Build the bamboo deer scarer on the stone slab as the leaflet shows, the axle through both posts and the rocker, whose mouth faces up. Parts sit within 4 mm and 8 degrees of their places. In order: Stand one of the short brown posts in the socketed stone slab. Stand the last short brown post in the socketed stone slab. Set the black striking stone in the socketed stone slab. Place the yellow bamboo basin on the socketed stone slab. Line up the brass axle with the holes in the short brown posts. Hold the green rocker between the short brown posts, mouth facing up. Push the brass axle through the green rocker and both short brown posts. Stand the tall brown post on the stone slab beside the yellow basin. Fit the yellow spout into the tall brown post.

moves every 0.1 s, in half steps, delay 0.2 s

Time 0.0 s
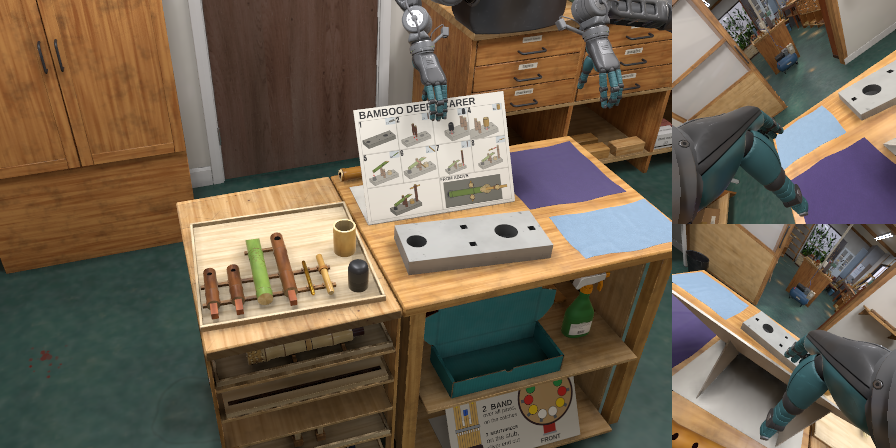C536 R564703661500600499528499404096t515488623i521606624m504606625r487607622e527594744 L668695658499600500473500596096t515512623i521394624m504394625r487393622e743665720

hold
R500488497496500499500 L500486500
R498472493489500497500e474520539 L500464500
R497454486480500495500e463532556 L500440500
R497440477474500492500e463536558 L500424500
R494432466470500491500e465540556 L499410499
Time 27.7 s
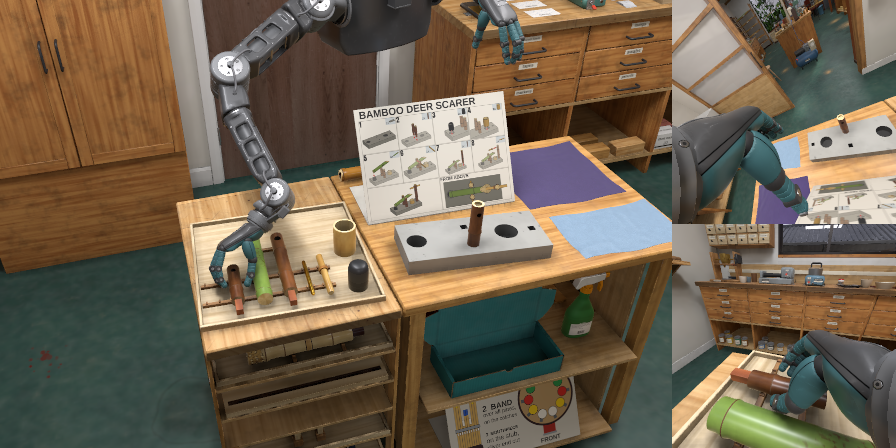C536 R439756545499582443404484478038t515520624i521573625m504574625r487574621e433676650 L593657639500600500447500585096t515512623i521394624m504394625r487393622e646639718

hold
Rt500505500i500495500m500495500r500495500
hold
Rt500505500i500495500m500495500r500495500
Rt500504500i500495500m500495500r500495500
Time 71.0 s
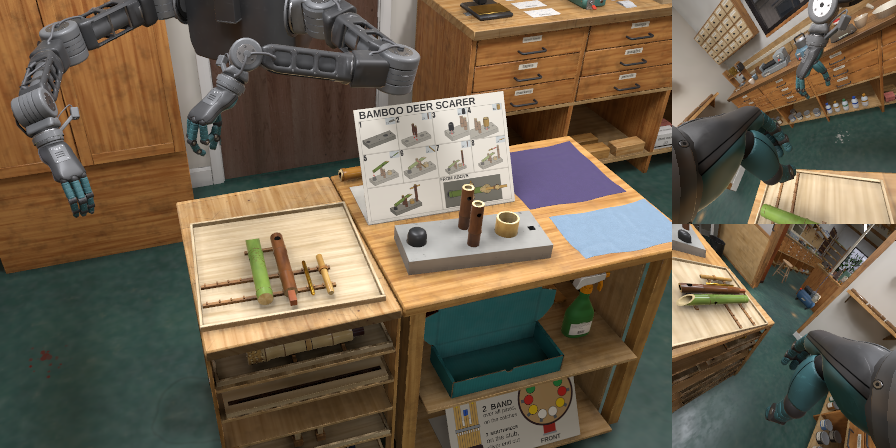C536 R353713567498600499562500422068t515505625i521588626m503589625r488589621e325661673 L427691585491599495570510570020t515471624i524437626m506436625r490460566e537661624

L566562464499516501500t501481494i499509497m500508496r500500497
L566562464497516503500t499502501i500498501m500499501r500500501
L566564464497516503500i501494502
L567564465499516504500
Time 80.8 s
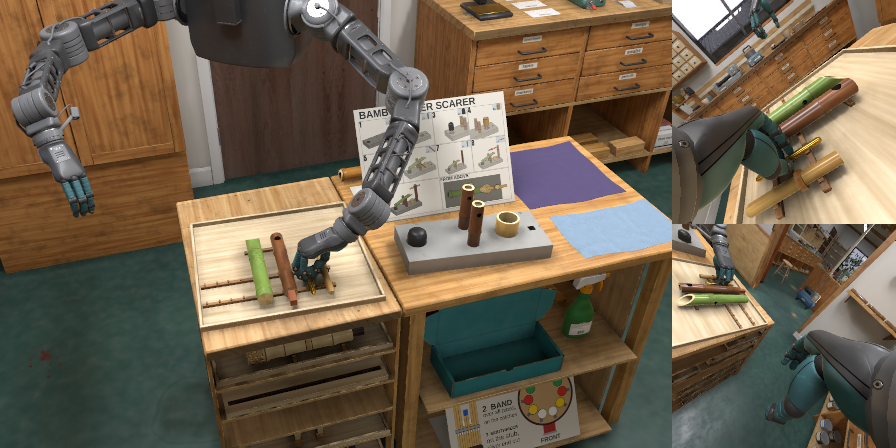C536 R353713567497600499562500422068t515505625i521588626m503589625r488589621e325662673 L482758554481598495596519520005t515463624i524443626m506443625r490460565e543682636

L500446500t501490497i498507498e518468501
L499424499t501497499i499503499m500501499r500500497
L500408497t501495498i499504499m500502499r500499497
L500420500t500502502i501502501m501501502r500500506
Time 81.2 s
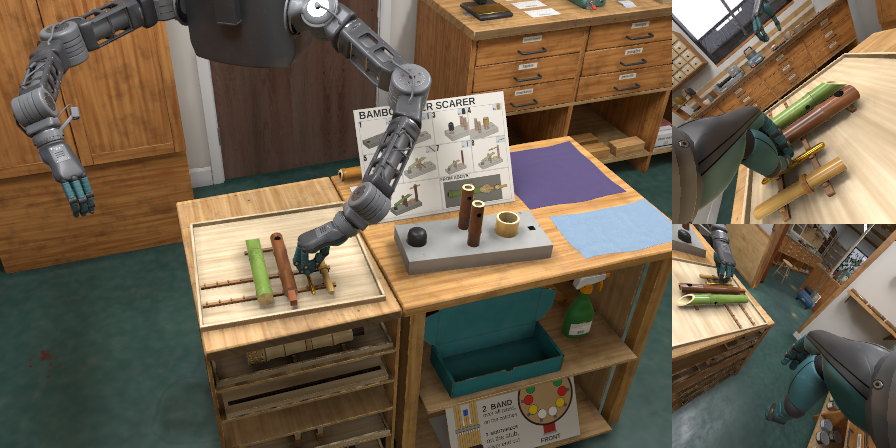C536 R353713567498600499562500422068t515505625i521588626m503589625r488589621e325662673 L482753555481598495596519520000t515456622i523447624m506448623r490460561e545679636

L500456500
Lt500501502m500502501
Lt500499500i499502499m500501500
L500500500t500494498i499505499m500503499r500500499
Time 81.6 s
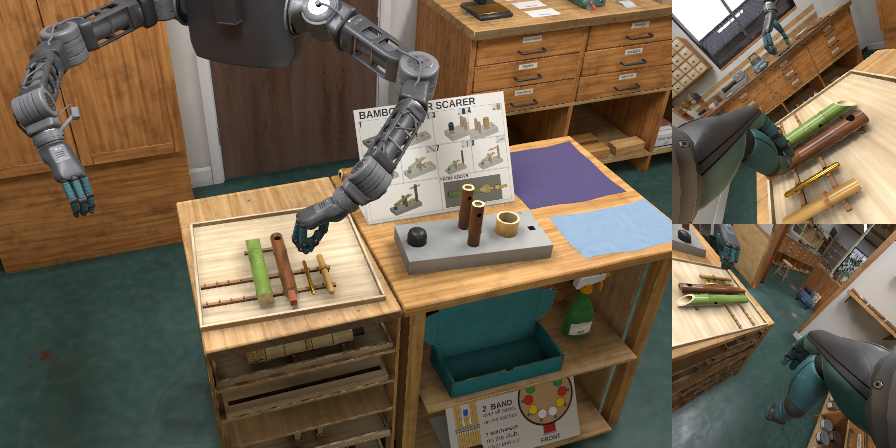C536 R353713567498600499562500422068t515505625i521588626m503589625r488589621e325662673 L482738554481598495596519520000t515458624i524448626m506448625r490460564e549673638

L504506501t500496498i499502499m500501499
L509516503t500503500i500496500m500496500
L510538501500498500500t500509500i500491500m500490500r500500501
L507562501t500509500i501488500m500490500
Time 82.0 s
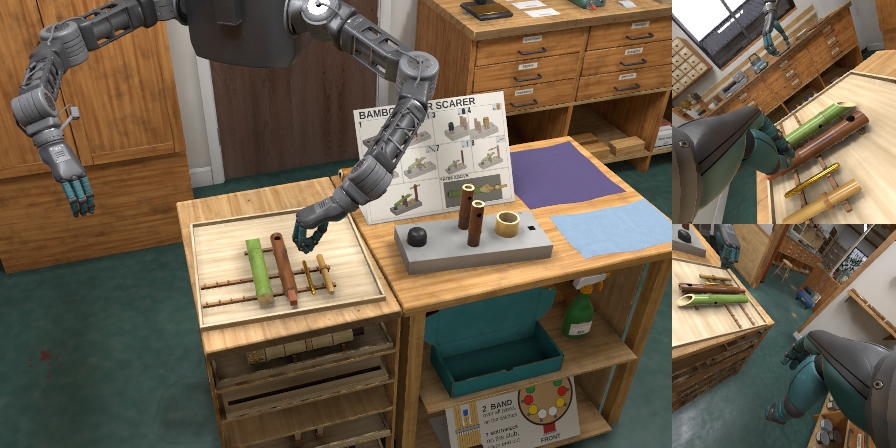C536 R353713567498600499562500422068t515505625i521588626m503589625r488589621e325662673 L482738554481598495596519520000t515458624i524449626m506449625r490460565e549673638

L504566501
L497552500
L496530499
hold
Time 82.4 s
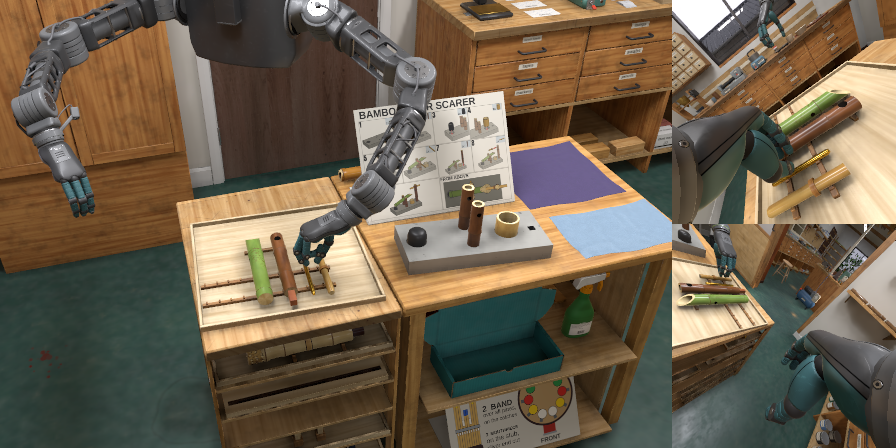C536 R353713567497600499562500422068t515505625i521588626m503589625r488589621e325662673 L484749555481598495596519521012t515467624i524440625m506439625r490460566e547677637

L499502499
hold
L500500500
hold
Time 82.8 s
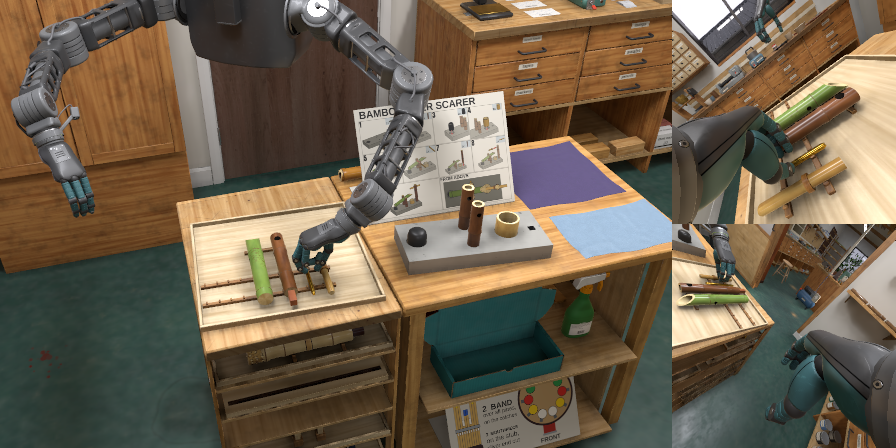C536 R353713567497600499562500422068t515505625i521588626m503589625r488589621e325662673 L483753555481598495596519521015t515468624i524438626m506438625r490460566e546680637

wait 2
L499508499
L499518499
L496522499
L494520500
